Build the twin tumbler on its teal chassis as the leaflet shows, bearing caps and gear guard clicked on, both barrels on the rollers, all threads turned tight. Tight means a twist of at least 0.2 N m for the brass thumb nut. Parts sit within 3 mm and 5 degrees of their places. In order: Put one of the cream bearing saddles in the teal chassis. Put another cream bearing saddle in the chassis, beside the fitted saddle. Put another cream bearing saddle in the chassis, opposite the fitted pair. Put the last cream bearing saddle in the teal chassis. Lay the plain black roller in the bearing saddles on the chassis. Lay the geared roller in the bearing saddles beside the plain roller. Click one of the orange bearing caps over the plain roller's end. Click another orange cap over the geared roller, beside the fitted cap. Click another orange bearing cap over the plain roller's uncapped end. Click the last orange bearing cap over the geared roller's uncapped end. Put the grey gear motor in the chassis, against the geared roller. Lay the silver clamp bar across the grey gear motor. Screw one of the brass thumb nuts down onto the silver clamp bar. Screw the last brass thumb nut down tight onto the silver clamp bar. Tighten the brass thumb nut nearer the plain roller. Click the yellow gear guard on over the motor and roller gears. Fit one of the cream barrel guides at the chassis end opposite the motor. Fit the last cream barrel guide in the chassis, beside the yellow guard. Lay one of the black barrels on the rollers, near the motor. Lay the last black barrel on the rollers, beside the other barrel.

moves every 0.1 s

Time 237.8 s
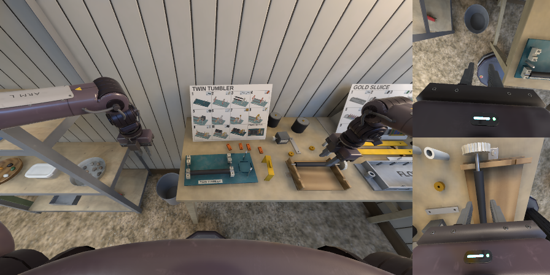C550 R634638332499600500500500400038e625546261 L434624332500600500600500504031e385532280 E500550

R498499499
hold
R499501499
R498505499
R498510499
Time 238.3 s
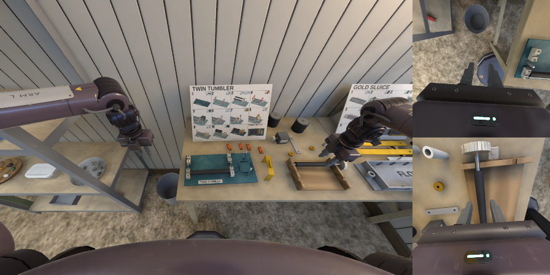C550 R634639332499600500500500400038e625546262 L434624332500600500600500504031e385532281 E500550

R498514499
R498516499
R499515499
R499512499
R499508499
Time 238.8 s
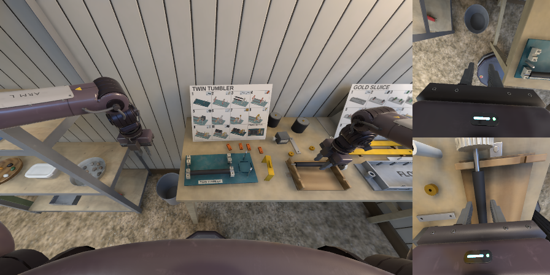C550 R634648332499600500500500400038e624548264 L434624332500600500600500504031e385532280 E500550

R499504499
hold
hold
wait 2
R499499499500500499500
R497498499
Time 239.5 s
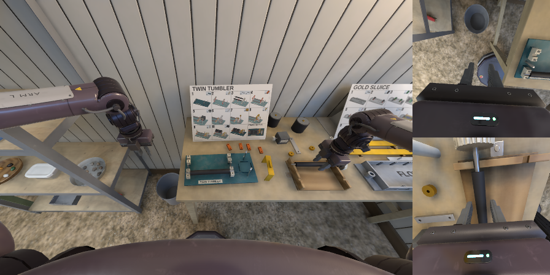C550 R634649332500600500500500400038e624549264 L434624332500600500600500504031e385532280 E500550

R496498499
hold
hold
R499499499500500500462
hold
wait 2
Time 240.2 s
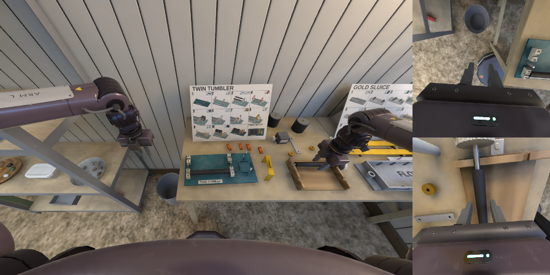C550 R633649332500600500500500400036e624549264 L434624332500600500600500504031e385532280 E500550

hold
hold
hold
R499495499
R499488499
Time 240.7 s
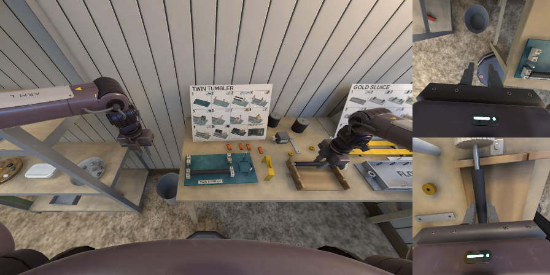C550 R633648332500600500500500400021e624548264 L434624332500600500600500504031e385532280 E500550

R499477499
R499466499
R497459498
R492457499
R482463500
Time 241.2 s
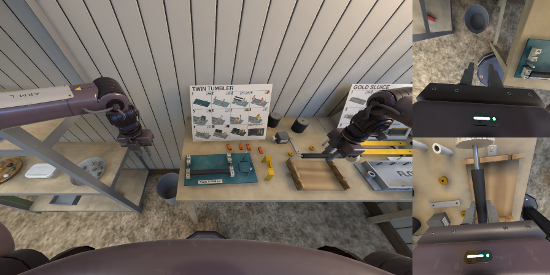C550 R631628332500600500500500400021e625545260 L434624332500600500600500504031e385532281 E500550

R469473501500499500500
R458484501e497493506
R450493501e495493511
R446497502e493491515
R446498502500499500500e491489518
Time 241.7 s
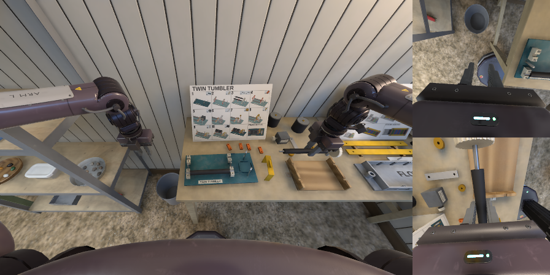C550 R606623333501600500501500400021e624541262 L434624332500600500600500504031e385532280 E500550

R446499502e489490521
R446499502e488491522
R446499501500499501500e484487525
R446498501e481487527
R446498502e478490529
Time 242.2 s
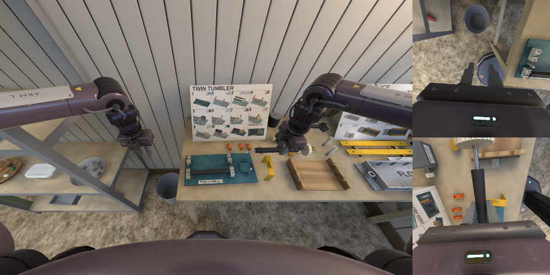C550 R576623335500600500502500400021e617535274 L434624332500600500600500504031e386532280 E500550

R446499502500499500500
R447499502
R447499502e471494529
R447498502e465487528
R447498502501499500500e463489527
